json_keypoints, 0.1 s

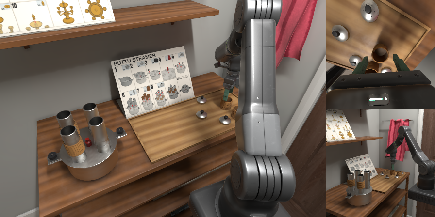R 571 -296 93, 0 0 -100, 59 -80 0, 73. Base. Camera -124 322 703, 73 -27 -63, -35 -94 -1
{"arm": {"points": [570.8, -295.5, 213.0, 543.1, -258.1, 92.9, 598.5, -333.2, 93.0]}, "base": [0.0, 0.0, 0.000]}

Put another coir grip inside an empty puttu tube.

{"arm": {"points": [570.3, -295.3, 210.0, 542.6, -257.9, 90.0, 598.1, -333.0, 90.1]}, "base": [0.1, -0.1, 0.000]}
